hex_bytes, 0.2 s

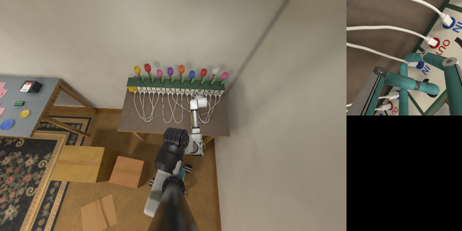R 238 1102 685, 3 77 64, 4 -64 77, 35, tips 0 53 154, 9 3 198, -8 3 197. Base. Head -72 66. Camera 1991, 0 92 40, 100 0 0

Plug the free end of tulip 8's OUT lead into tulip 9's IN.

803821800800800800E2B80080080080E805809800800800800800800800800
